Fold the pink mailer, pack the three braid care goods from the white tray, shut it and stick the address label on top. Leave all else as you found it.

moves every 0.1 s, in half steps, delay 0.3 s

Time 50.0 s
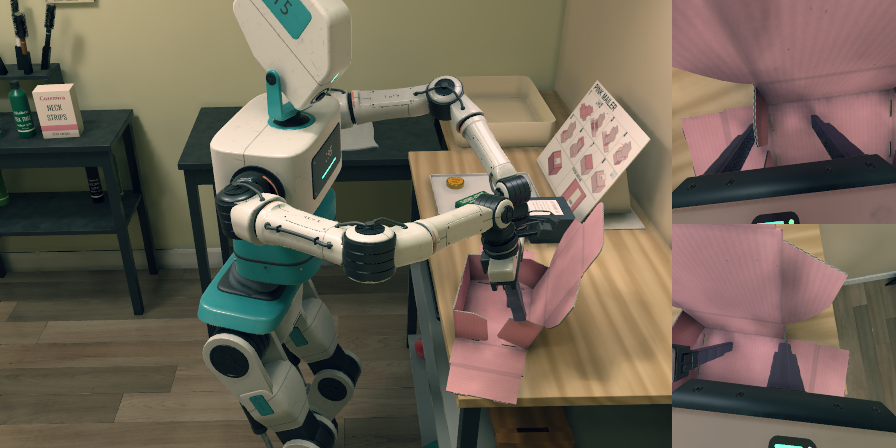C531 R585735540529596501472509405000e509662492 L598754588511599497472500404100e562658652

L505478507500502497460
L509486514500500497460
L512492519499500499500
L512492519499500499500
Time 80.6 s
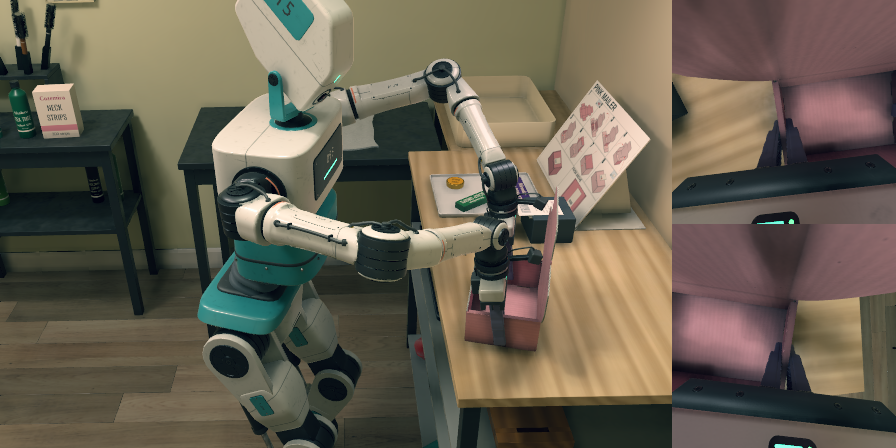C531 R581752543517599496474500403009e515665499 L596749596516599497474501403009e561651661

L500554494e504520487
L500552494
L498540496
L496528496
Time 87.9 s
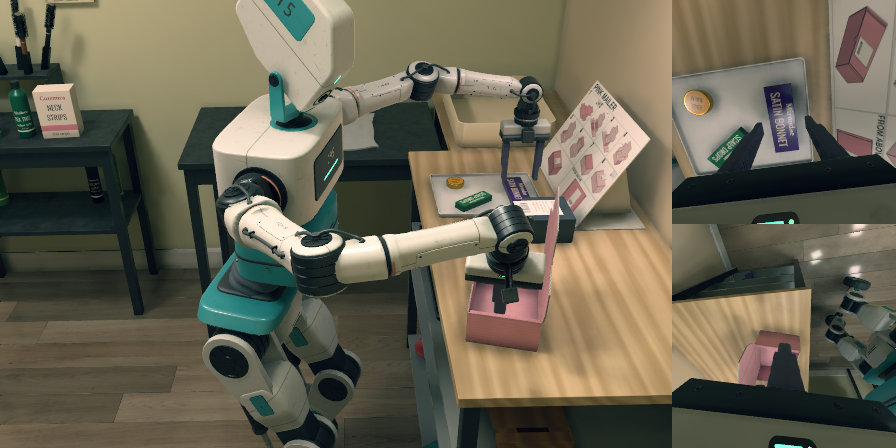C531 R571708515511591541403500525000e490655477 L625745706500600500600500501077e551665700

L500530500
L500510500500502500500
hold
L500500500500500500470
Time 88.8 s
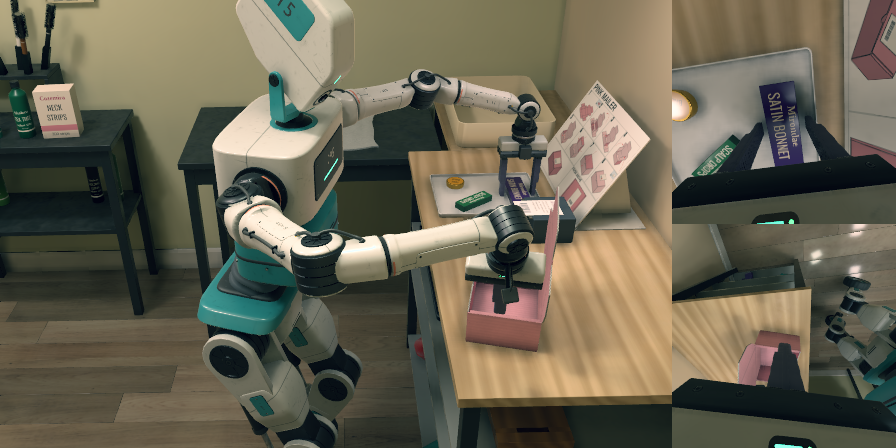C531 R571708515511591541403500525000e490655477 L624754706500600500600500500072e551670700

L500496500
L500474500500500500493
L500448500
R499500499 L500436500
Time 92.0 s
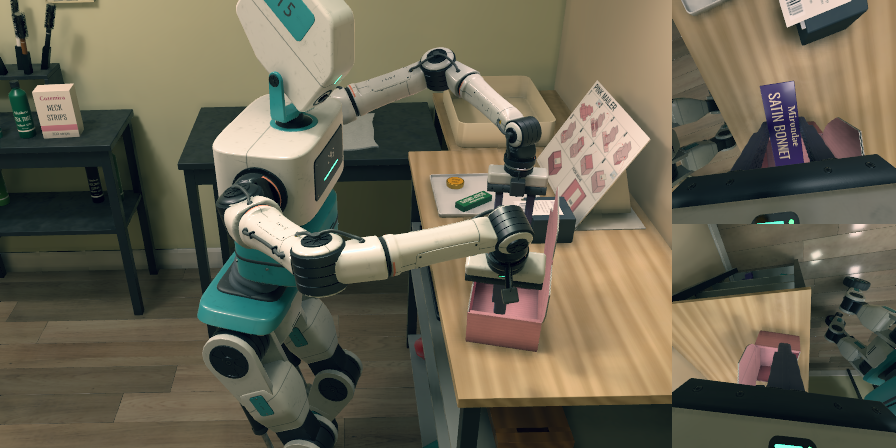C531 R571708515511591541403500525000e490655477 L595727601500600500598500481053e559645665

L472508401499506499500
L475532418499506499500
L483560438
L490584466
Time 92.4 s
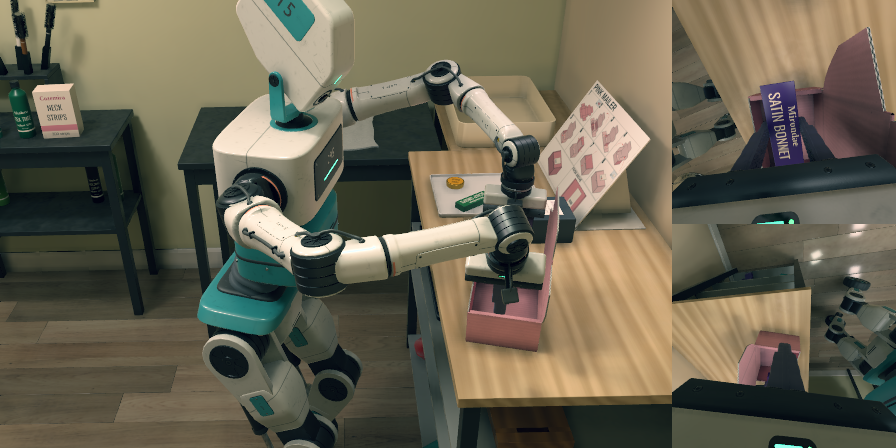C531 R571708515511591541403500525000e490655477 L589728579500600501597501476053e559648646

L497596489e504546484
L500584500e504540493
L501560501e503532497
L501534501e500514500
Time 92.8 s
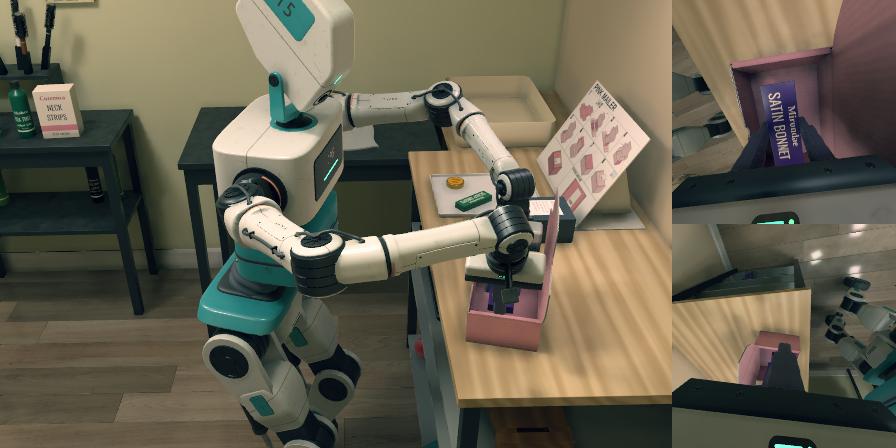C531 R571708515511591541403500525000e490655477 L586745570500600501597500475053e559658636

L501514501499500499517
hold
L500500500500500500500
hold
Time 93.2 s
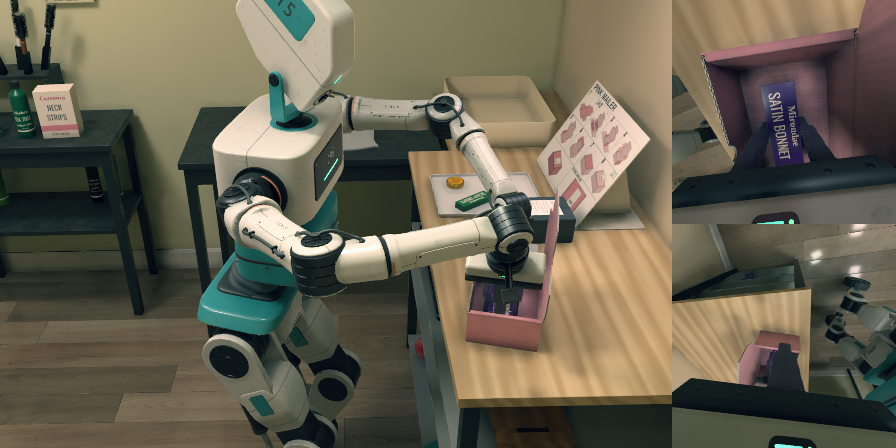C531 R571708515511591541403500525000e489655477 L586754570500600500597500475053e559662636

hold
hold
hold
hold
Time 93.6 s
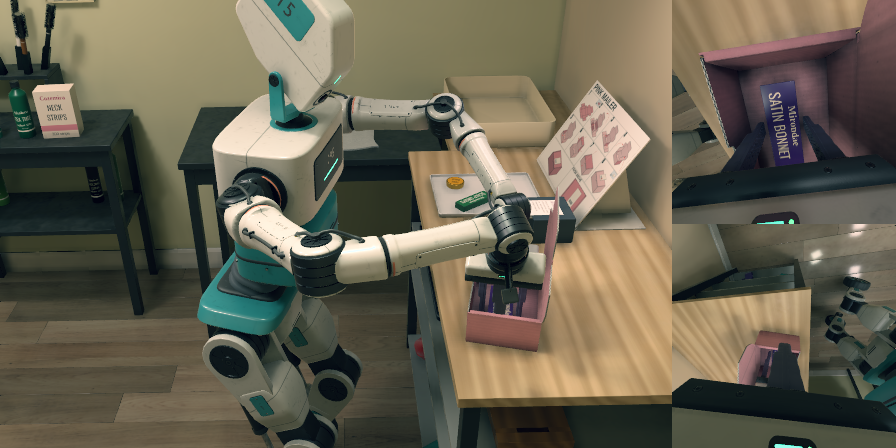C531 R571708515511591541403500525000e489655477 L586754570500600500597500475070e559662636

L500466500
L500432500
L501408501
L500404508500502500488
L503420538501506501500
L503446571501512501500
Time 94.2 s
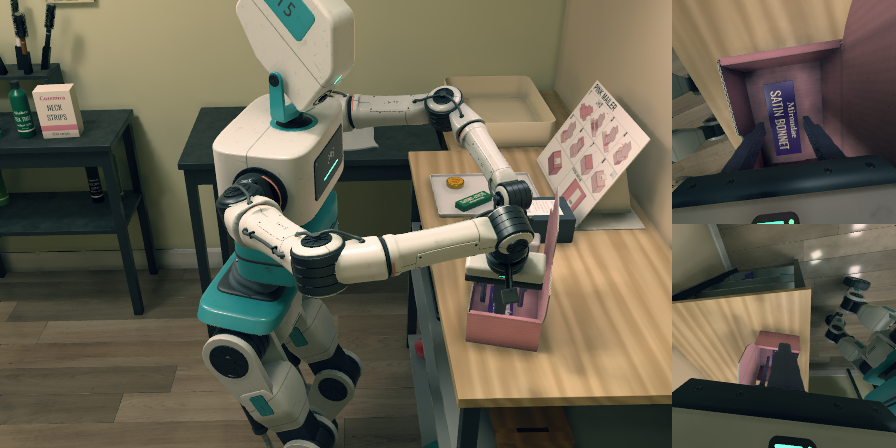C531 R571708515511591541403500525000e489655477 L586742570500600500597500475070e558655638

L505470595500516500500
L506484606501518501500
L506492609501518501500e496486599
L504494607501518501500e488488598
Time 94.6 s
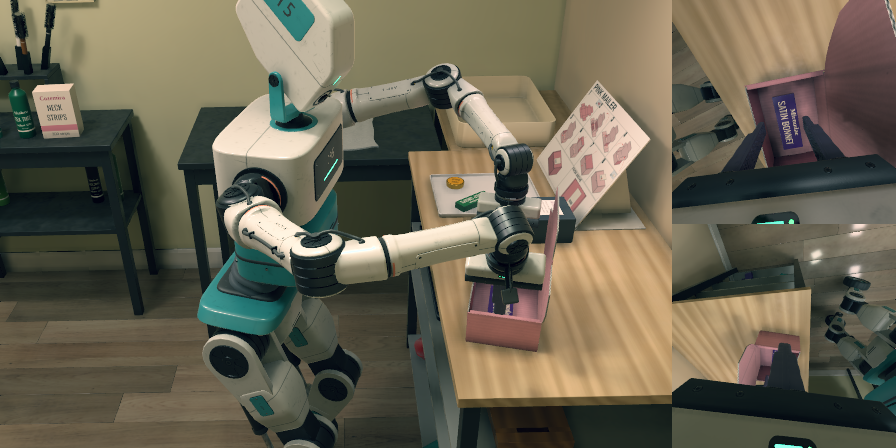C531 R571708515511591541403500525000e489655477 L587728584501600500594499467058e559647653

L504494607501518501500e484494594
L507494607501518501500e480502593
L507498607501518501500e475508589
L504504607501518501500e471510585
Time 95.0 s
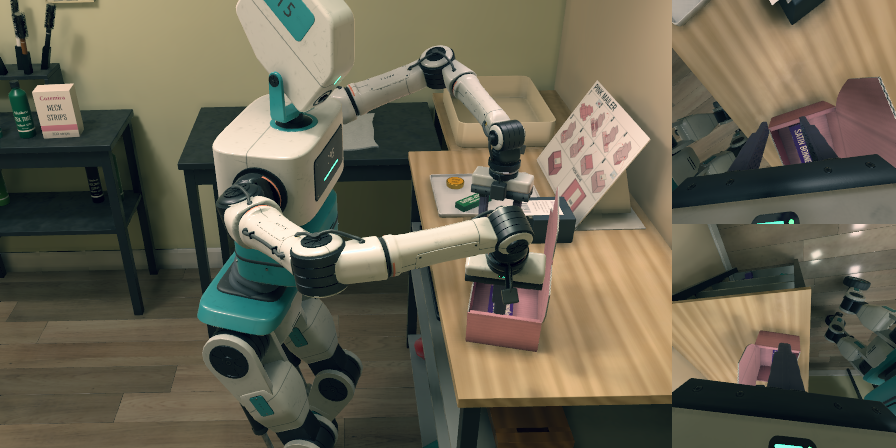C531 R571708515511591541403500525000e489655477 L588726610501600499588499453058e557644675

L506510606501518501500
L506516606501518501500
L506522606501518501500
L506524606501516501500
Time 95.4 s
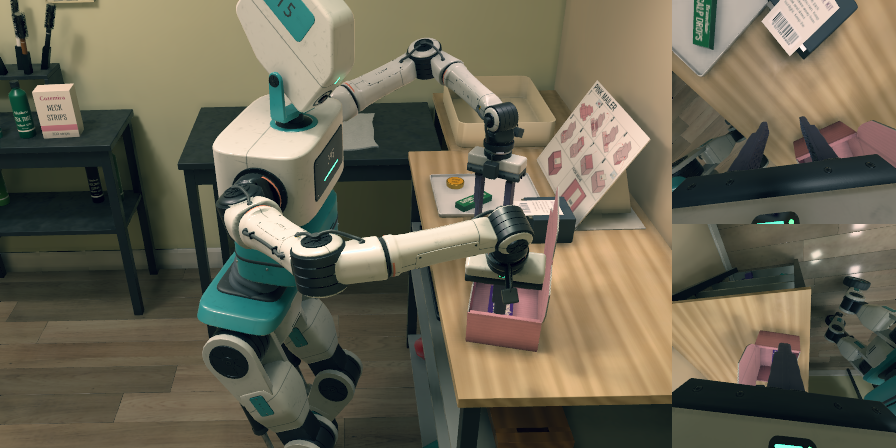C531 R571708515511591541403500525000e489655477 L589727631500600499582499442058e550647695

L504526605503516500500e457524561
L506526603501518499500e456520554
L506524603500518500500
L506524603501518501500
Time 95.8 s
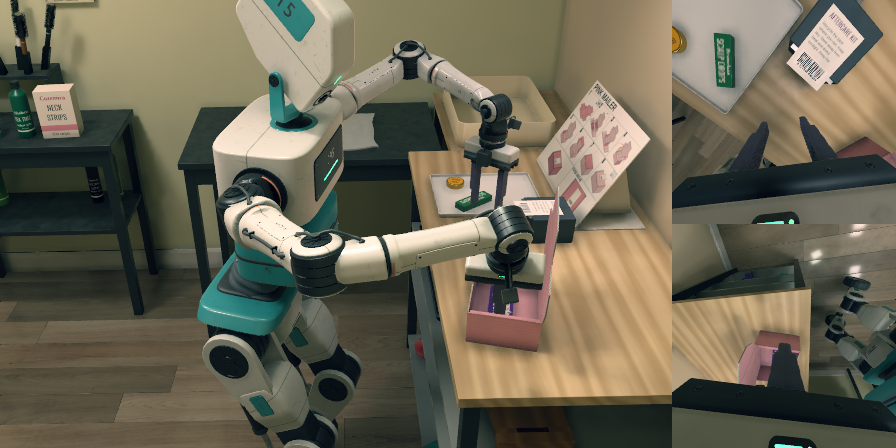C531 R571708515511591541403500525000e489655477 L590732654500600500573500432058e541653710

L507526604503518500500
L506526603501516499500
L504524596500516500500
L503518582501514501500
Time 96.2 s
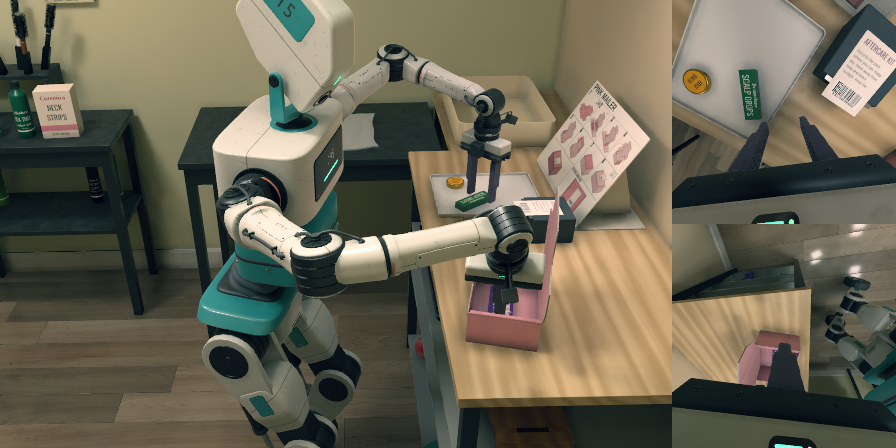C531 R571708515511591541403500525000e489655477 L591738677500600499563500422058e531659721

L503510547503508500500
L502504515
hold
hold
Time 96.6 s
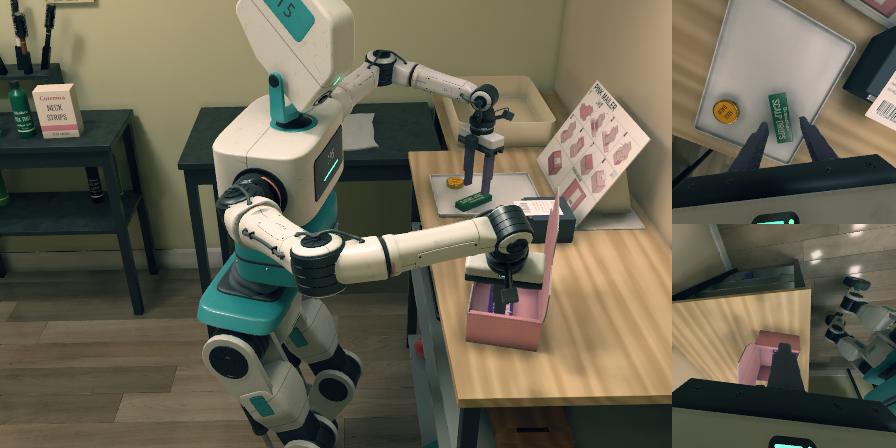C531 R571708515511591541403500525000e489655477 L592742694500600499555500417058e525664725

hold
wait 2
L500500497
hold
hold
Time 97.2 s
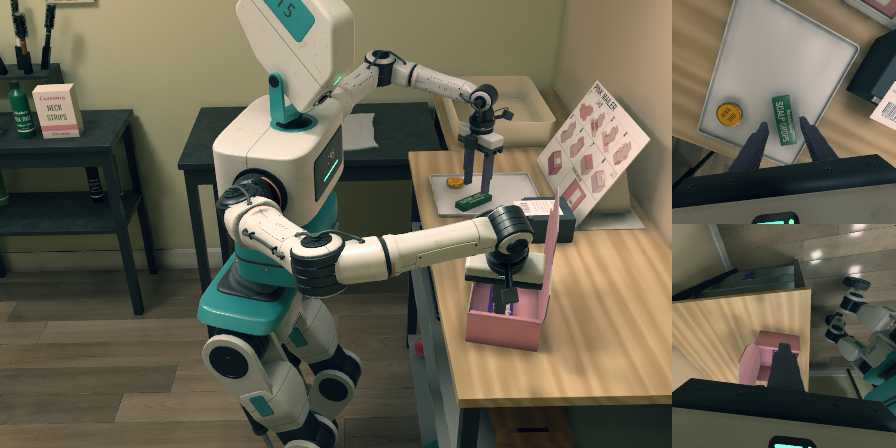C531 R571708515511591541403500525000e490655477 L592742694500600500555500416058e525664725

hold
L496522499500498500500
L493546496500496500500
L494556497500496500500
L499550499
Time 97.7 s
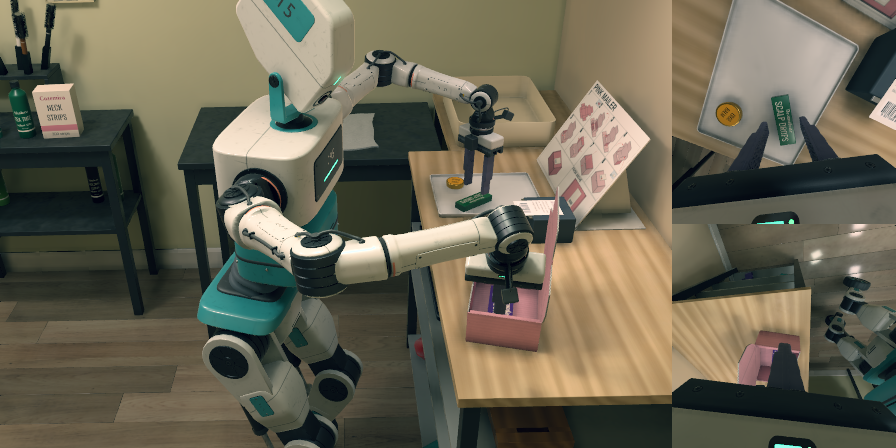C531 R571708515511591541403500525000e490655477 L592743694500600500555500417058e525664725

L500530500
hold
R500500500 L500500500
L500500500500500500470
